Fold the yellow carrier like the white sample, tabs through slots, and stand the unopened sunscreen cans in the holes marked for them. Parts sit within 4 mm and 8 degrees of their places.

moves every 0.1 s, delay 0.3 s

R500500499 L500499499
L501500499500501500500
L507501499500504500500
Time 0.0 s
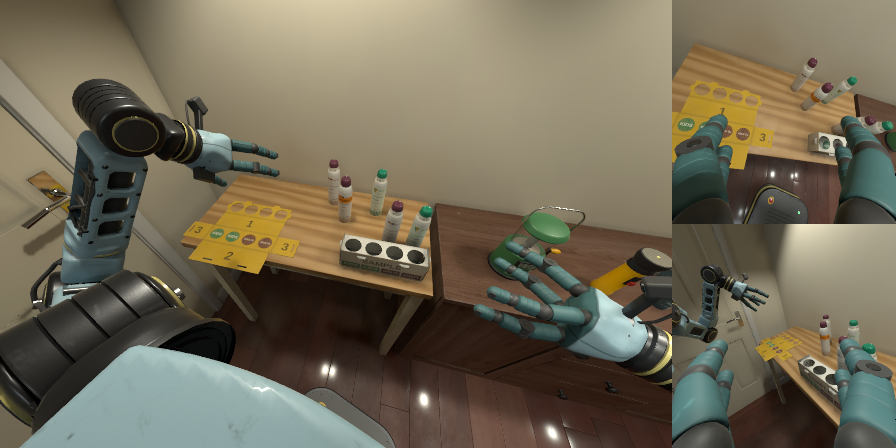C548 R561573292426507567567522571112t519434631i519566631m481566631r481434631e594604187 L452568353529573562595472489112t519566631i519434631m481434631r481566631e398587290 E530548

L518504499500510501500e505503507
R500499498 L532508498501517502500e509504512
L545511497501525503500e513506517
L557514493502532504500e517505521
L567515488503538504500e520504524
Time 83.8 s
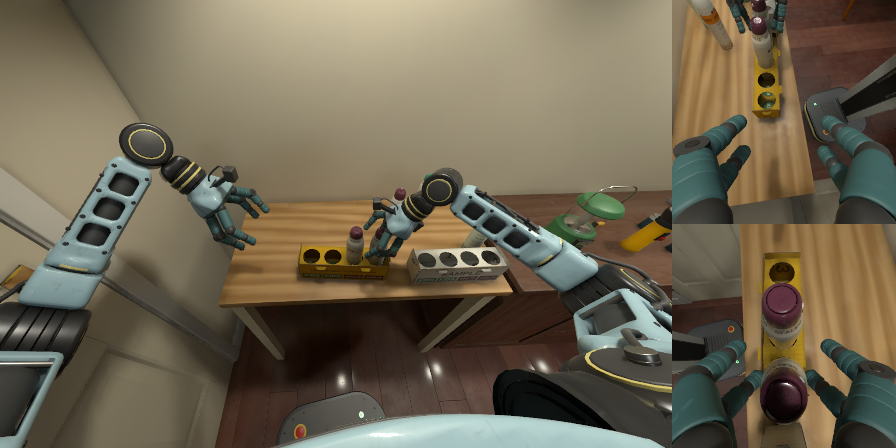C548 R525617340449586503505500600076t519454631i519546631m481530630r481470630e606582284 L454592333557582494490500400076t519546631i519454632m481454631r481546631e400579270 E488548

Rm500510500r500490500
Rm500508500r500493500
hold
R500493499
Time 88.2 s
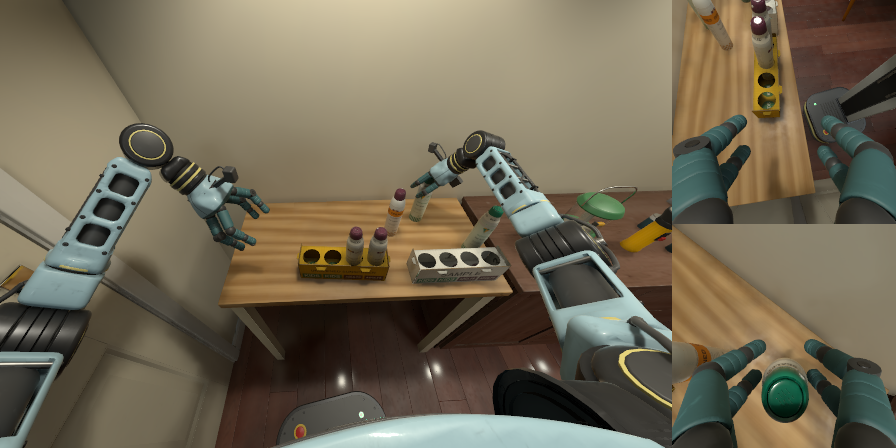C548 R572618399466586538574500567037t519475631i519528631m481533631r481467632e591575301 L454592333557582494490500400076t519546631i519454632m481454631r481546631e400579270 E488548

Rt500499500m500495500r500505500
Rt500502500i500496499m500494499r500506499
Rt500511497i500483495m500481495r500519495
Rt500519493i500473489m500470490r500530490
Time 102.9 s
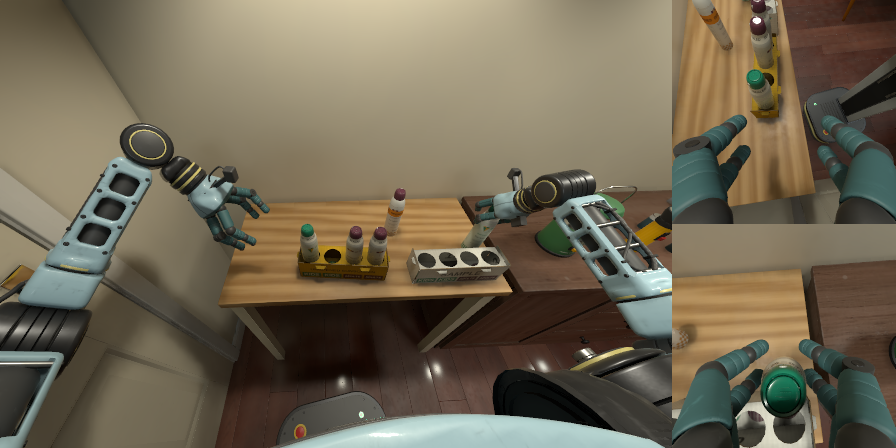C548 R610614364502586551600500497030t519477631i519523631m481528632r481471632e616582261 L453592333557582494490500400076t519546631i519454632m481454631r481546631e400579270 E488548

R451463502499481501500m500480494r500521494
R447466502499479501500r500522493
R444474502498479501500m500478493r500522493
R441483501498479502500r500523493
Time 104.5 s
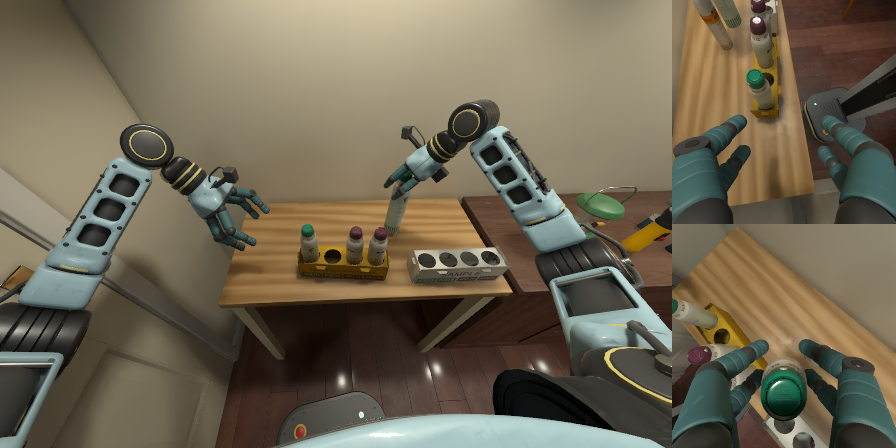C548 R538592368459588523566511575030t519477631i519523631m481528632r481472632e596578296 L454592333557582494490500400076t519546631i519454632m481454631r481546631e400579270 E488548

R440500495497479503500m500467487r500533487
R446500486497479503500r500533486
R457502472496479504500m500466486r500534486
R467504462495480505500m500465485r500535485
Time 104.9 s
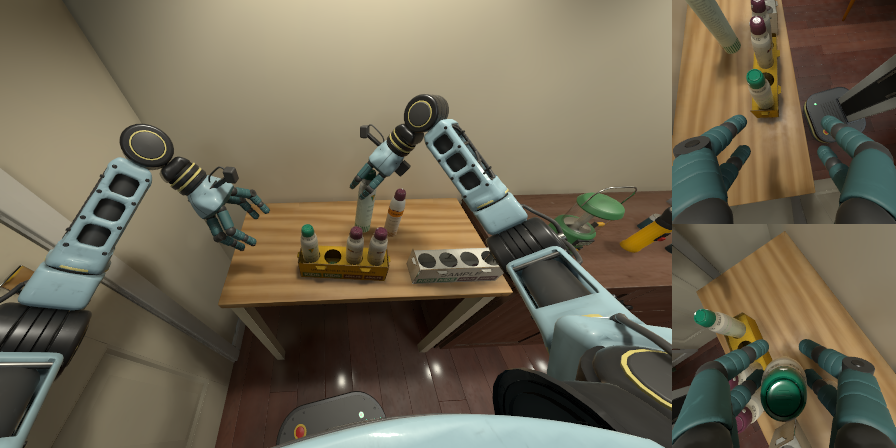C548 R515593369452587508544515589030t519477631i519523631m481528632r481472632e580578306 L454592333557582494490500400076t519546631i519454632m481454631r481546631e400579270 E488548

R478511458495483505500m500464485
R486516461495485504500r500536484
R493514473m500463484
R498508486498495501500m500462483r500537483
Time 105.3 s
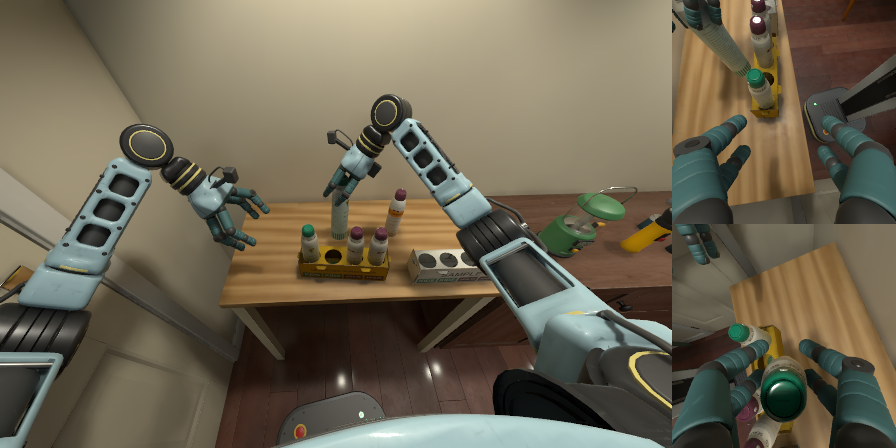C548 R499594361449585492519521596030t519477631i519523631m481528632r481472632e569578309 L454592333557582494490500400076t519546631i519454632m481454631r481546631e400579269 E488548

Rm500461483r500538483
hold
Rm500460482r500539482
hold
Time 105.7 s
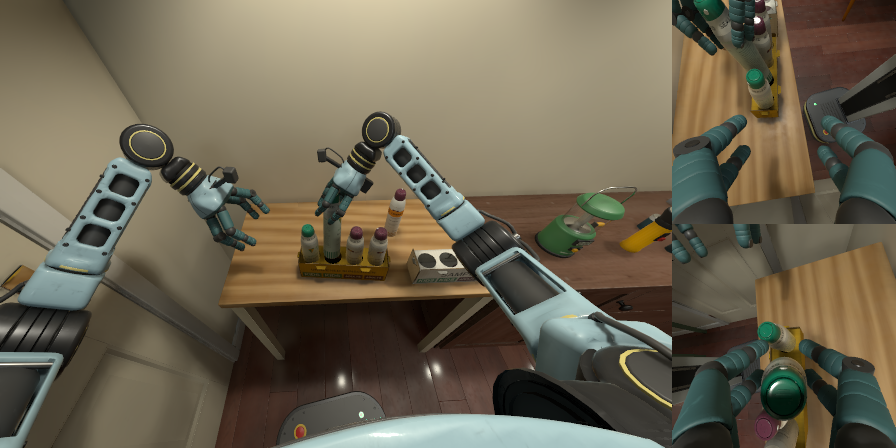C548 R494598351447583481506525597030t519477631i519523631m481528632r481472632e569583307 L454592333557582494490500400076t519546631i519454632m481454631r481546631e400579270 E488548

Rm500459481
Rm500458481r500540481
R501501499
R502506498r500541481
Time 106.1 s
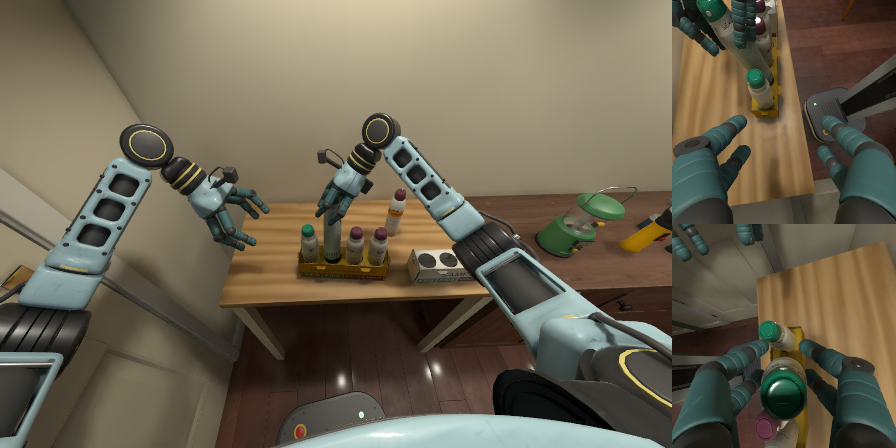C548 R494598350447583481505526597030t519477631i519523631m481528632r481472632e569583307 L454592333557582494490500400076t519546631i519454632m481454631r481546631e400579270 E488548

R503509499
R503508502
R502506502501500500500
R500505499503500500500
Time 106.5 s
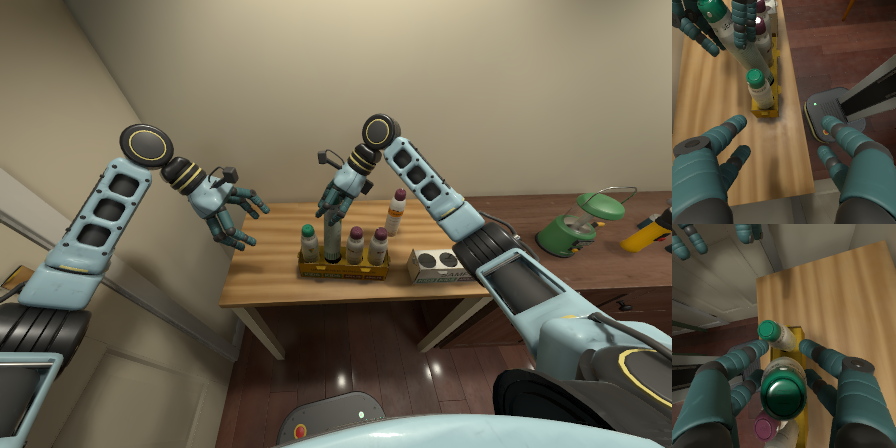C548 R495599350447583481505526596030t519477631i519523631m481528632r481472632e569583307 L454592333557582494490500400076t519546631i519454632m481454631r481546631e400579270 E488548

R500508491507500500500
R499515481513500499500
R498523476518500499500
R498531478518500499500
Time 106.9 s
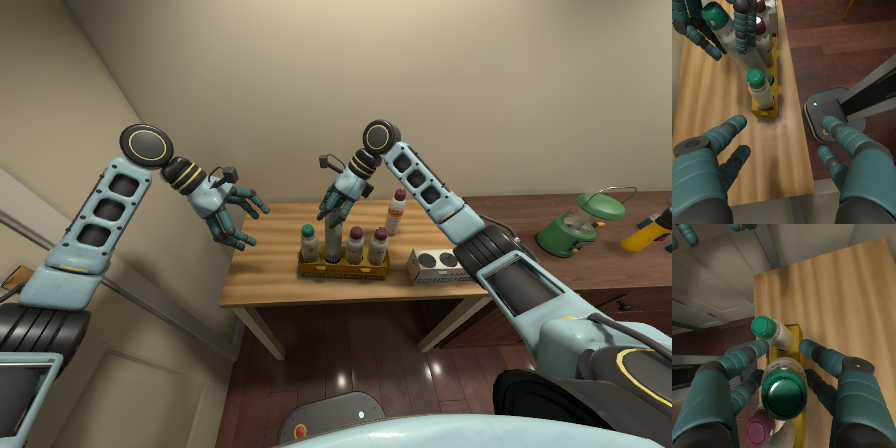C548 R495602351447583482505525597030t519477631i519523631m481528632r481472632e570584306 L454592333557582494490500400076t519546631i519454632m481454631r481546631e400579270 E488548

R498532485515500500500
R499527492
R500518497
hold
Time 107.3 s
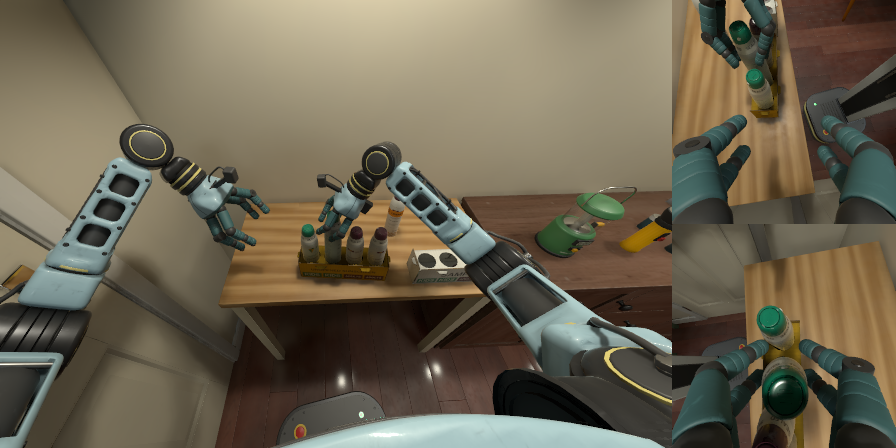C548 R494610345448586497506507600030t519477631i519523631m481528632r481472632e577590300 L454592333557582494490500401076t519546631i519454632m481454631r481546631e400579270 E488548

hold
R500501499
R500501499
hold
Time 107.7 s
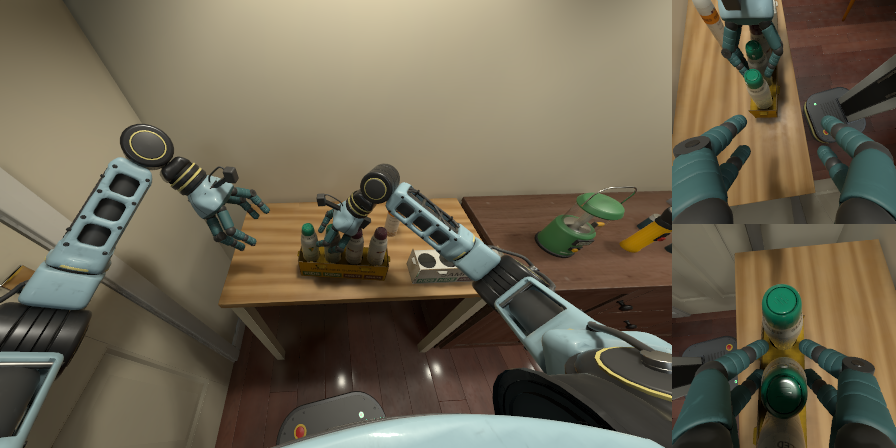C548 R494617343448585503506500600030t519477631i519523631m481528632r481472632e579594296 L454592333557582494490500401076t519546631i519454632m481454631r481546631e400579270 E488548

Rt500494500i500506500m500463483r500537483
Rt500482500i500518500m500474489r500526489
Rt500478500i500522500m500481493r500519493
Rm500484494r500516494
Rm500488496r500514496
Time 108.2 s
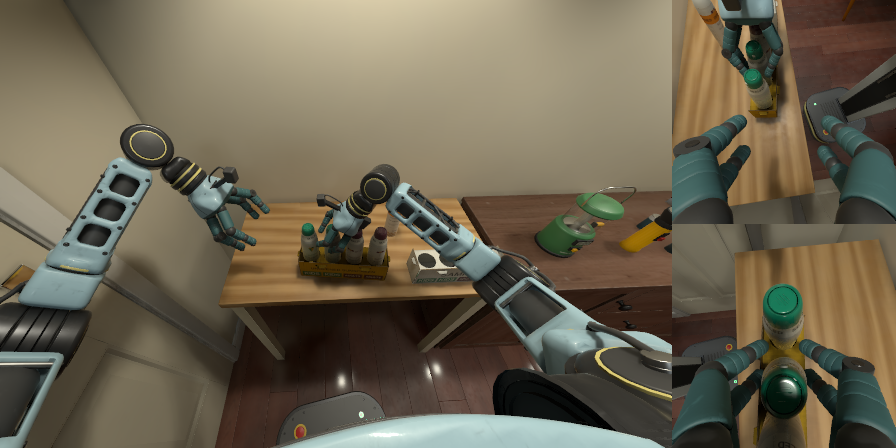C548 R494617344448586503506500600031t519476631i519524631m481528632r481472632e579594296 L454592333557582494490500400076t519546631i519454632m481454631r481546631e400579270 E488548

Ri500505500m500491497r500511497
Rm500494498r500508498
Rm500497499r500505499
Rm500500499r500501500
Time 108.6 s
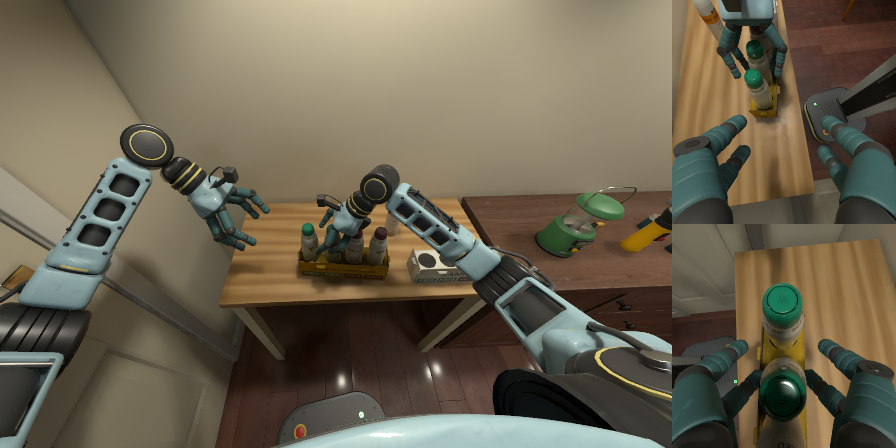C548 R494617343448586503506500600072t519455631i519544631m481528631r481471631e579594296 L454592333557582494490500400076t519546631i519454632m481454631r481546631e400579270 E488548

Rm500503500r500498500
Rm500506501r500495501
Rm500508501r500492501
Rm500512501r500491501
Rm500511500r500489500
Rm500509500r500491500
Rr500493500
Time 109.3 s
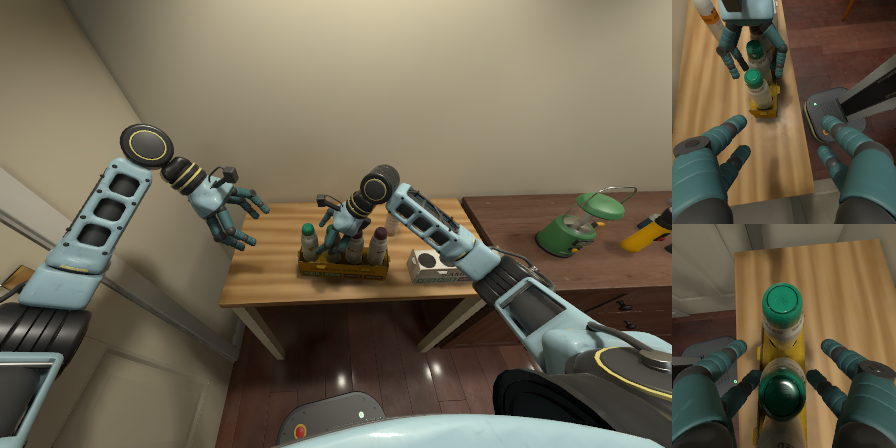C548 R494617343448586503506500600075t519454631i519546631m481534631r481467631e579594296 L454592333557582494490500400076t519546631i519454632m481454631r481546631e400579270 E488548

R500498499
R500488499
R501476499e499490510
R505460499
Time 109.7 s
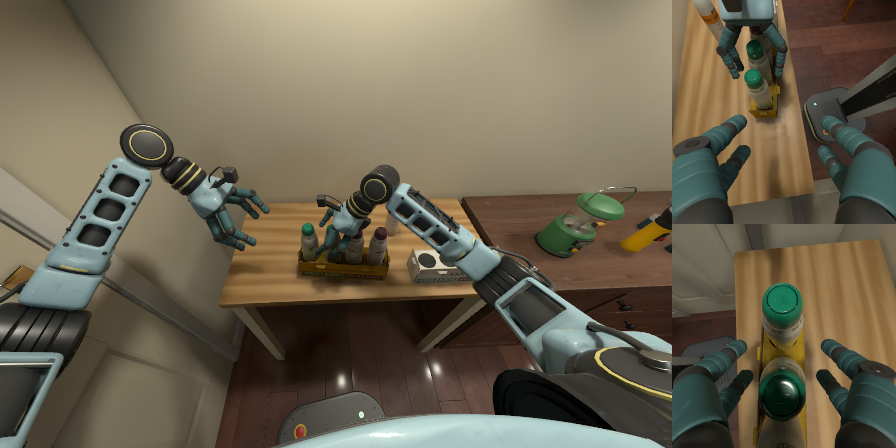C548 R494617343448586503506500600075t519454631i519546631m481545631r481456631e579594296 L454592333557582494490500400076t519546631i519454632m481454631r481546631e400579270 E488548

R511451498
R526454496
R542465494
R554478493500500501500
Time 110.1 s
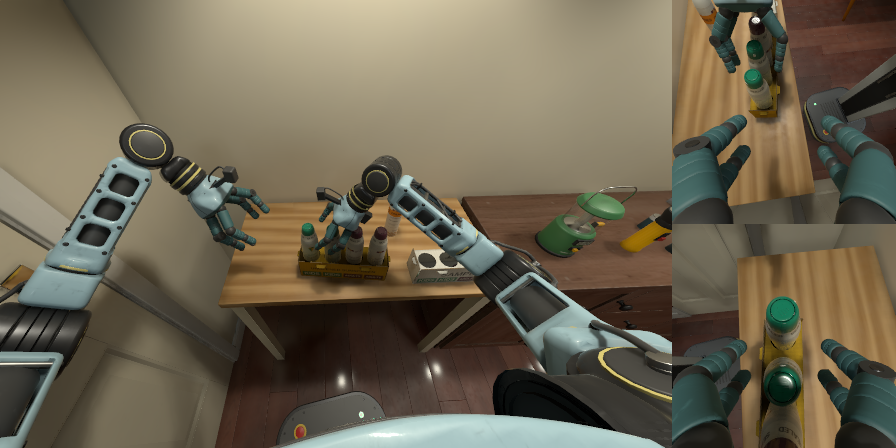C548 R495610343448586503506500600075t519454631i519546631m481546631r481454632e580591298 L454592333557582494490500400076t519546631i519454632m481454631r481546631e400579270 E488548

R560487492500500502500
R562493491500500502500
R563495491500499502500
R563495491500499502500
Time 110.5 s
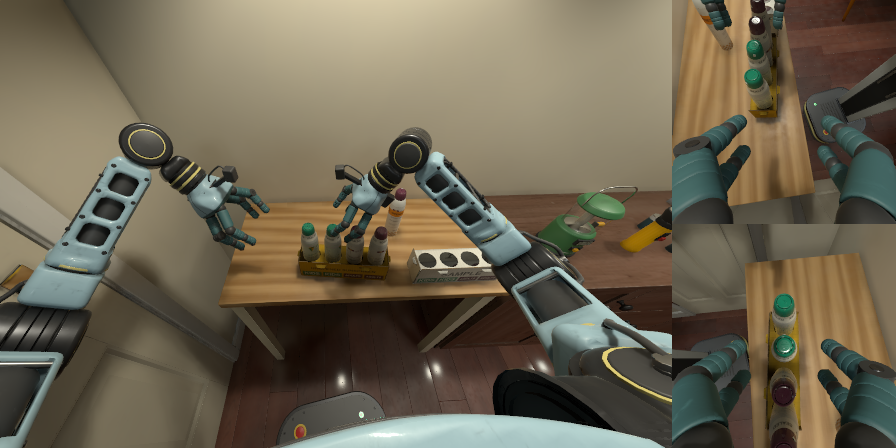C548 R507597342448585504506500600075t519454631i519546631m481546631r481454632e588586298 L454592333557582494490500400076t519546631i519454632m481454631r481546631e400579270 E488548

R563495491500499502500
R563495491499500502500
R560496491499500502500
R543497494
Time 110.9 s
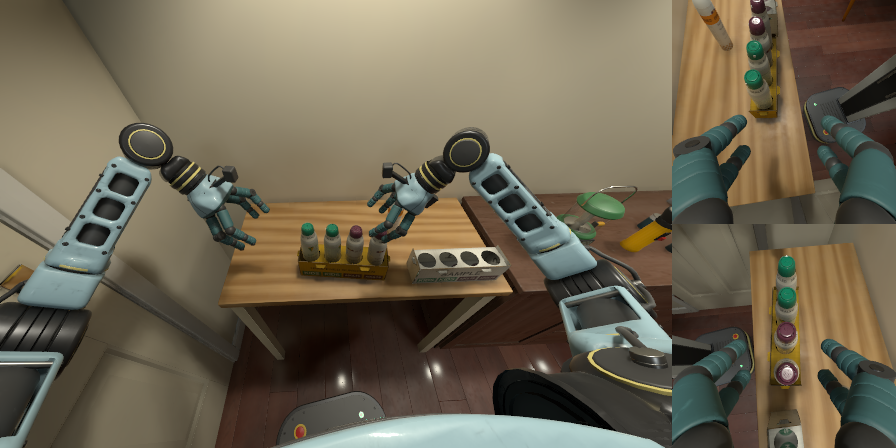C548 R528594339445583504506499600075t519454631i519546631m481546631r481454632e604583286 L453592333557582494490500400076t519546631i519454632m481454631r481546631e400579270 E488548

R523498496
hold
hold
hold
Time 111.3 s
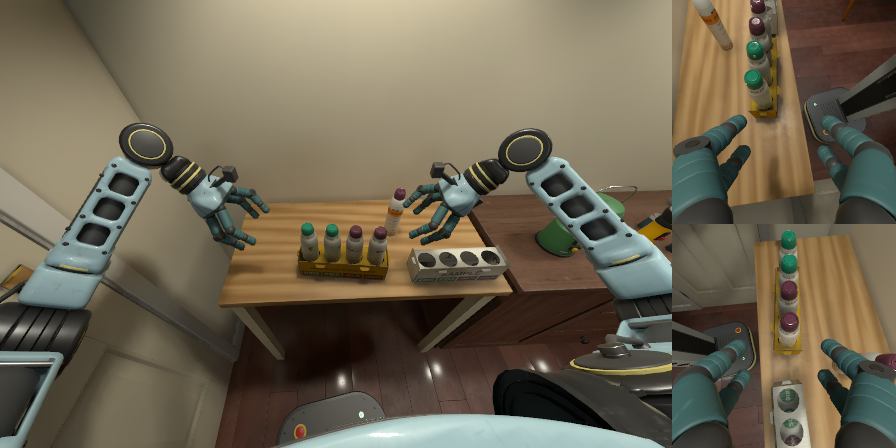C548 R548593337442582503506500600075t519454631i519546631m481546631r481454632e615576274 L453592333557582494490500400076t519546631i519454632m481454631r481546631e400579270 E488548

hold
hold
hold
R501500498
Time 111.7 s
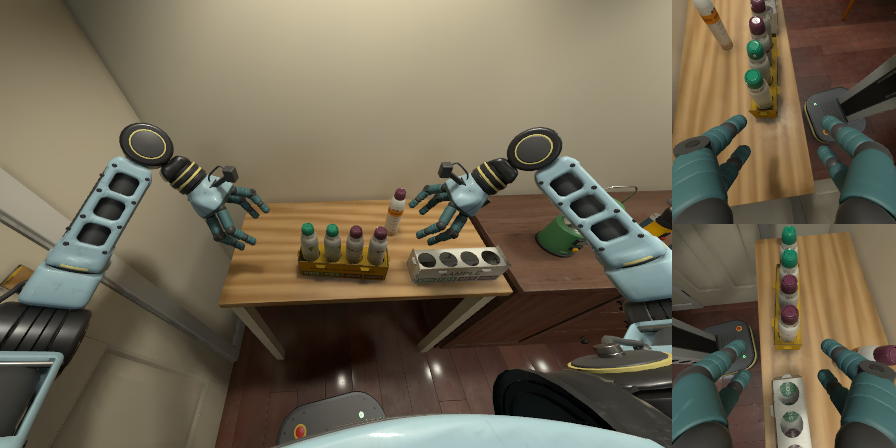C548 R550593337443582503506500600075t519454631i519546631m481546631r481454632e616575272 L453592333557582494490500400076t519546631i519454632m481454631r481546631e400579270 E488548

hold
hold
hold
hold
hold
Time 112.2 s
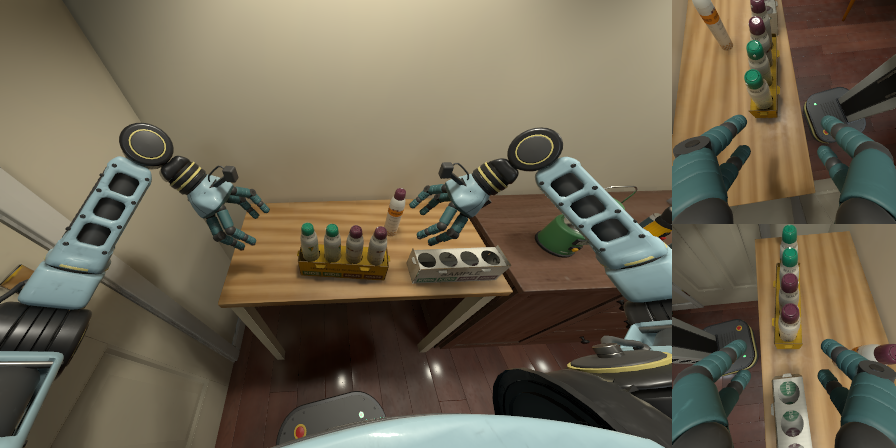C548 R550593337443582503506500600075t519454631i519546631m481546631r481454632e616575272 L453592333557582494490500400076t519546631i519454632m481454631r481546631e400579270 E488548

hold
hold
hold
hold
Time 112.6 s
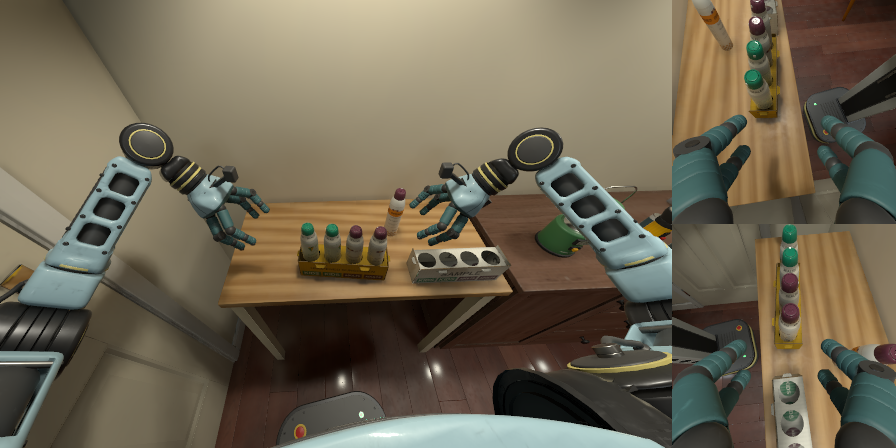C548 R550593337443582503506500600075t519454631i519546631m481546631r481454632e616575272 L453592333557582494490500400076t519546631i519454632m481454631r481546631e400579270 E488548

hold
hold
hold
hold
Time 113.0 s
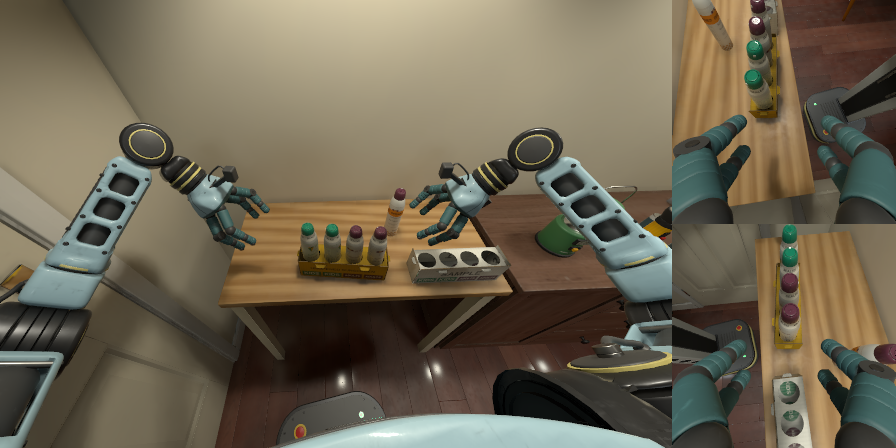C548 R550593337443582503506500600075t519454631i519546631m481546631r481454632e616575272 L453592333557582494490500400076t519546631i519454632m481454631r481546631e400579270 E488548

done
